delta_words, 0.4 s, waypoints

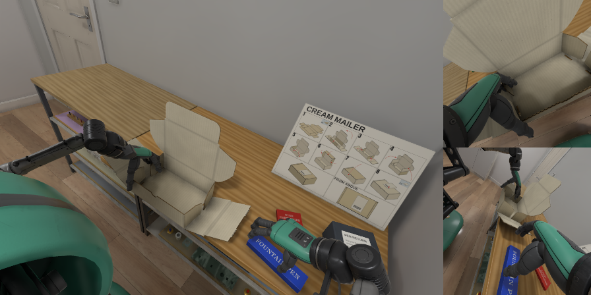R 181 502 250, -16 97 19, -64 -25 72, 85, tips 15 -4 124, 24 94 125, 6 97 125, -10 40 66, -21 39 59. L -176 543 485, 14 98 -15, -54 -6 -84, 96, tips 16 17 121, 21 -102 125, 6 -104 125, -14 -100 122, -28 -97 106. Base. Camera 1354, 9 62 78, 99 -14 0

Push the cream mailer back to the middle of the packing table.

R left 12 down 36 away 35 tipaway 2 ccw 7 tipleft 2 close 20t500510500i500492500m500490500r500500500l500500500 L right 1 down 1 ccw 1t499498501i500500500m498501500r502502500l500498499 B500500500
